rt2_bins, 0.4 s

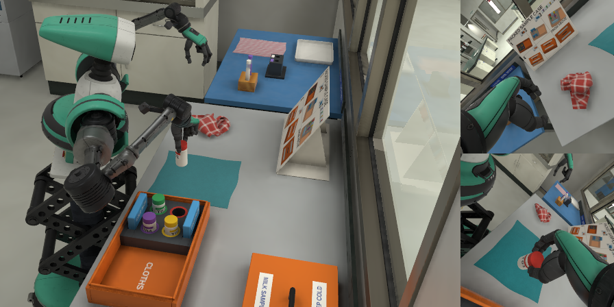R 313 -204 191, 0 1 -100, 31 95 1, 30, tips 15 22 124, 23 67 125, 7 68 126, -10 43 56, -22 42 51. L 440 351 237, 1 -1 -100, -90 43 -1, 46, tips 15 -16 124, 24 -77 125, 6 -77 125, -10 -41 66, -21 -39 60. Base. Camera 188 -1489 1014, 18 81 -55, 98 -19 4

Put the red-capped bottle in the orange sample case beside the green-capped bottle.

0 116 56 128 128 127 169 213 128 128 128 128 128 128 128 128 128 128 128 128 128 128 128 128 128 128 128 128 128 132 128 128 128 128 128 128 128 128 128 128 128 128 128 128 128 128 128 128
